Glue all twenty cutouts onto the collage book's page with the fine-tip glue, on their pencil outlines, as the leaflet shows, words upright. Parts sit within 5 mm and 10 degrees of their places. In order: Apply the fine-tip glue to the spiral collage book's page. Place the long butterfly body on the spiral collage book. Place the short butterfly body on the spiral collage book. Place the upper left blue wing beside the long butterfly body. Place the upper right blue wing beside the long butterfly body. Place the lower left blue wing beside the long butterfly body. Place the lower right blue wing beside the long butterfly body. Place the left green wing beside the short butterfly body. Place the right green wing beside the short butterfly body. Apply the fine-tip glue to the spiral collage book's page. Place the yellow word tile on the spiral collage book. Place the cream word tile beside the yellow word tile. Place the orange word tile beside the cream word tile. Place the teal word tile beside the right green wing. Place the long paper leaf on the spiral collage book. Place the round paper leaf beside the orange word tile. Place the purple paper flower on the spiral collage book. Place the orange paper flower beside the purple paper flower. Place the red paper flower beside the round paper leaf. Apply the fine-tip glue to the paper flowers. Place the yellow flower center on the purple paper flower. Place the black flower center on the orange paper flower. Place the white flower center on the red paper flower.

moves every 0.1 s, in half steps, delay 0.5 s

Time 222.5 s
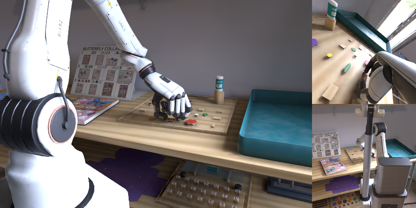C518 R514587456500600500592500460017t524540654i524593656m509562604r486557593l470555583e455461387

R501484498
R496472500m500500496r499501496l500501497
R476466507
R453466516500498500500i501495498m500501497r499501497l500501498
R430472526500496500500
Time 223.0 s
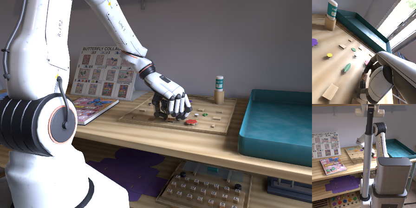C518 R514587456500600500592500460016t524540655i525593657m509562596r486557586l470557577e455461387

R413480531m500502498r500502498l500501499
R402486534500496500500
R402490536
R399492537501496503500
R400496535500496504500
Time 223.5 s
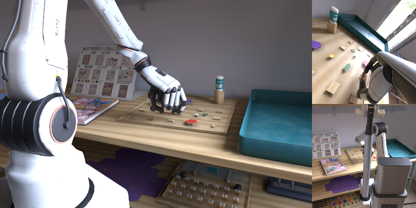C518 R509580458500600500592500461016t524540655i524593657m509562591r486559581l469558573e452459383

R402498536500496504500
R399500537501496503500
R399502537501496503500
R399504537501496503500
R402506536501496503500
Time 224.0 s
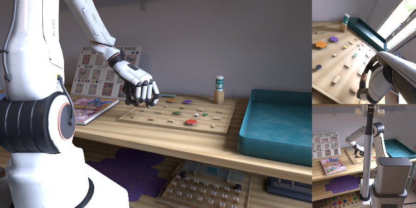C518 R483576468502600500593499464017t524540655i524593657m509564589r486560579l469559572e445460386

R399508537501496503500
R402512536500496504500
R410516533500496504500
R427522527501496503500
R447524519
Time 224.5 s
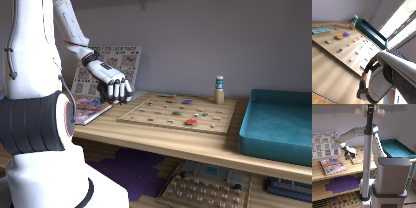C518 R456577478501600500594499467017t524540655i524593657m509564589r486560579l469559572e437464394

R472522510
R492516502
R500508500
hold
hold
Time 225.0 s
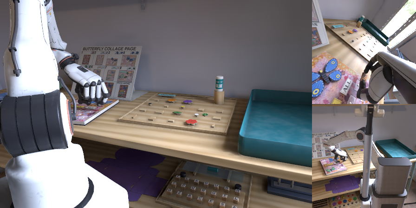C518 R431581488501600500595499470017t524540655i524593657m509564589r486560579l469559572e427471405

hold
hold
hold
hold
hold
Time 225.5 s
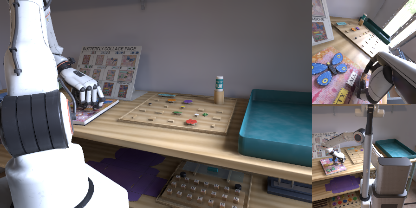C518 R427585489500600500595500470017t524540655i524593657m509564589r486560579l469559572e425474407

R504502497500498500500
R504506497
R504508497500498500500
R502508496
R501506498
R501506498
R501498498
hold
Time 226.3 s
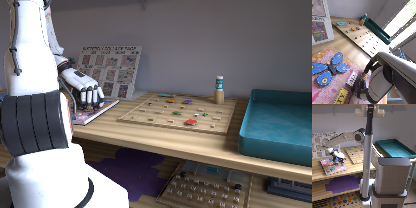C518 R427585489500600500596500471017t524540655i524593657m509564589r486560579l469559572e425474407

hold
hold
hold
hold
Ri501496498r500501500
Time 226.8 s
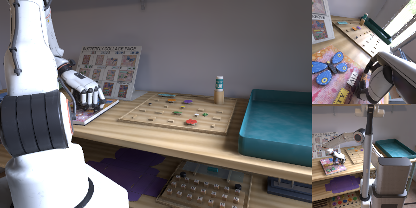C518 R427587489500600500596500472017t524540655i524592657m509564589r486560579l469559572e425474407

Rt500502499i500498499
Rt500499500i499500500r500499500
Ri500501500r500499500
Rt500498500i500502500
Ri500503500m500499502r500500502l500499502
Rm500499508r500499502l500500504
Rm500497511r500498508l500499505
Rm500498511r500498506l501497508
Rm500500508
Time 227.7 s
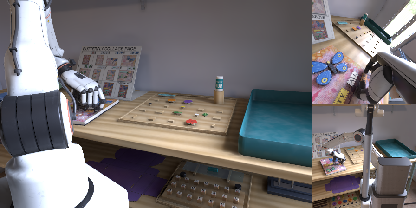C518 R427587489500600500596500472018t524539655i524593657m509564589r486560580l469559572e425474407

Rr500500503l501499503
Rr500500503l501500502
Rm500500501l501500502
Rr500500503
R503488499500498500500r500500503l500499502
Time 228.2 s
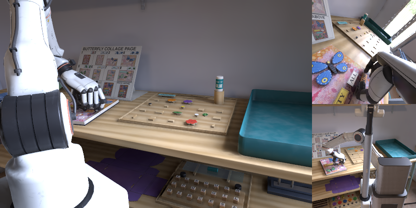C518 R427587489500600500596500472019t524538655i524596657m509561601r486558587l469557580e425474407

R505474503500496500500t500501500i500499500m500500501r500500503
R525464513500488500500t500502500
R549466526500478500500t500503499i500497499m500500499r499500500l501500499
R569472537500470500500t500502500i500497500m499500500r500500501l501500500
R574480540500466500500t500500499i500499499
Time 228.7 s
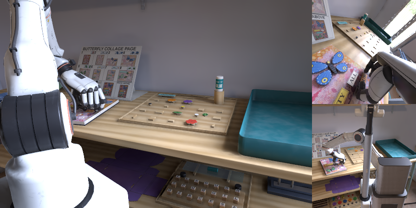C518 R427587489500600500596500472020t524538655i524596657m509562605r486557591l470556584e425474407

R576484541500464500500t500502499i500497499m500500498r500500498l500501498
R575486542503464499500t500499500i500499500m500500501r499500500l500501500
R575488542503464499500t500501500i500498500m501500500r500500499l500500499
R575490542503466499500t500501501i500499501m500500502r500500502l500500501
R576492541504466497500t500501500i500498500r500500501
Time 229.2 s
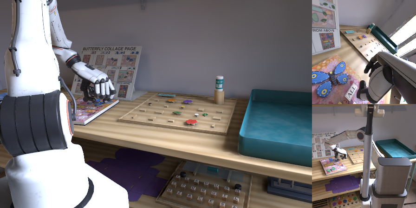C518 R439579496500600499600500490016t524540655i524593657m509562605r486557593l470555584e429470404

R574494540504466497500t501504499i501496499m500500497r500500497l501500498
R576494541503464499500t500501500i500499500m500501500r500499500l501500500
R577494543503464499500r500500501l501500501
R575496542504464500500
R575496542504464500500i500501500m500500501l500500501
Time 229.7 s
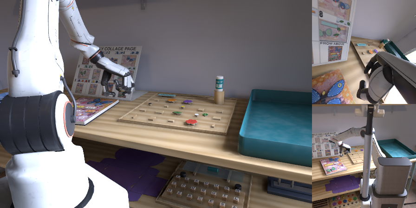C518 R459576508499600498597501524014t524541655i524591657m509561605r486557593l469556584e438468402

R578496541505466498500
R576496541505466498500
R578498541503464499500
R577498543503464499500
R575500542504466500500
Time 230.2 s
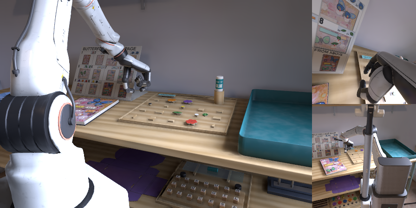C518 R480575520499600498583502556013t524542655i525590657m509562605r486557594l470556585e447469403

R576500541504466500500
R565502535504470500500
R549504526504478500500
R535504519504484500500
R522504510504492500500
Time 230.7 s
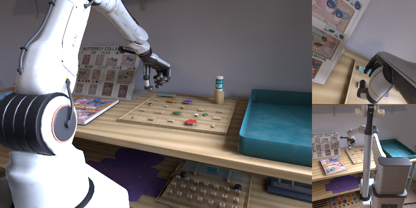C518 R500576532500600498560502580013t524542655i525591657m509562605r486557594l470556585e457474409

R510504503
R503500499502500501500
hold
hold
R496512500503500499500
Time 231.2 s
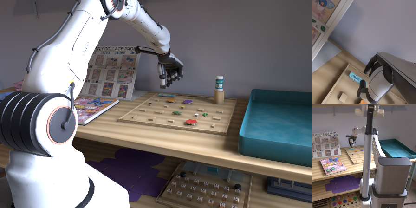C518 R514577540500600499540501592013t524542655i525591657m509562605r486557594l470556585e468483416

R493528501
R495538497
R497536496
R499526497
R499516497
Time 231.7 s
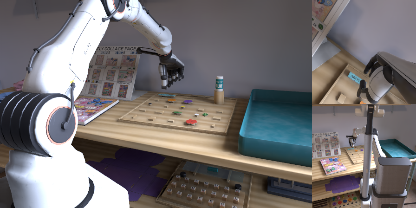C518 R515578541500600500540500592013t524542655i525591657m509562605r486557594l470556585e469484416

hold
hold
hold
Rt500505500i500495500
hold
